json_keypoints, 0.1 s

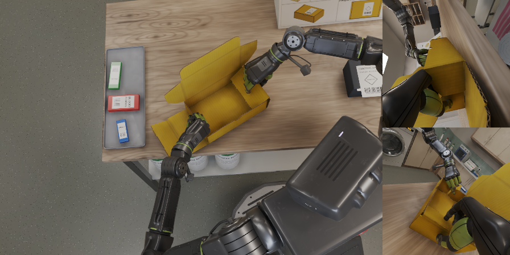R 462 -83 925, -1 23 -97, -4 97 23, 21, tips 15 20 124, 15 68 125, 6 43 71, -10 40 63, -22 40 57. L 480 142 906, 86 -19 -47, 14 98 -15, 0, tips 13 -37 124, 17 -51 125, 6 -44 64, -10 -43 57, -22 -42 52. Base. Camera 9 262 2179, 33 -7 -94, -47 -88 -10
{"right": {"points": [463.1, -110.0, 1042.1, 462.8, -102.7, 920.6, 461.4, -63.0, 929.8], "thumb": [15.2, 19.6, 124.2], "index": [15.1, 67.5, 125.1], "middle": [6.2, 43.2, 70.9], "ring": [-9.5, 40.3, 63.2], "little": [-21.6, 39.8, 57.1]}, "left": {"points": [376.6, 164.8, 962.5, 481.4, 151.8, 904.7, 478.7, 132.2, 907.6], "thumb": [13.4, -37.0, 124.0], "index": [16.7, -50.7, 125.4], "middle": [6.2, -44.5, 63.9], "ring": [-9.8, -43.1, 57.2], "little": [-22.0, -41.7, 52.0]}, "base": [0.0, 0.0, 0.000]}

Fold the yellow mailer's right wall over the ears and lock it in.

{"right": {"points": [464.2, -108.5, 1038.0, 463.2, -95.2, 918.0, 462.3, -70.0, 923.6], "thumb": [15.2, 21.6, 123.2], "index": [15.1, 62.5, 124.1], "middle": [6.1, 43.3, 70.9], "ring": [-9.6, 40.3, 63.1], "little": [-21.4, 39.9, 57.1]}, "left": {"points": [377.1, 163.6, 950.0, 483.5, 150.8, 895.0, 480.6, 131.2, 897.6], "thumb": [16.0, -44.7, 121.9], "index": [17.7, -43.9, 123.2], "middle": [6.2, -44.5, 64.0], "ring": [-9.9, -43.1, 57.2], "little": [-21.2, -41.2, 51.5]}}
